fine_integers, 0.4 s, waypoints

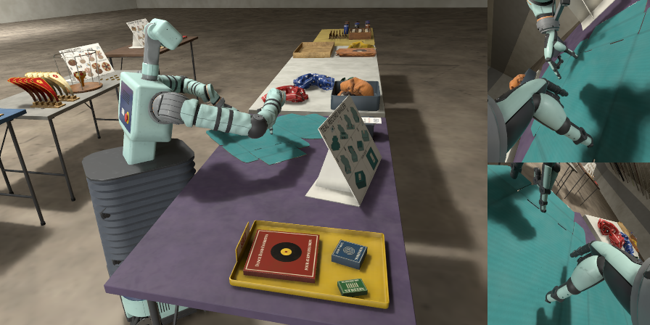R 601 -60 42, 0 0 -100, 31 95 0, 53, tips 15 -3 105, 14 89 104, 5 36 61. L 471 60 53, 10 -5 -99, -88 47 -11, 59, tips 13 10 103, 13 -86 105, 5 -36 63. Base. Camera -257 -1576 698, 38 82 -43, 89 -45 -6
60088,-5958,4199,-4939,-31021,18,5315,1452,-324,10514,1370,8949,10374,510,3553,6094,47125,6009,5276,-15802,26430,-1434,5861,1258,1021,10318,1330,-8561,10498,534,-3639,6255,0,0,0

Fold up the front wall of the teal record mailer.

59998,-6137,3799,-4939,-31023,20,5072,1239,-131,10307,1244,8385,10476,502,3609,6206,45554,4001,5276,-15672,26496,-1486,4945,1258,171,10268,1230,-8011,10298,531,-3640,6268,45,17,-4
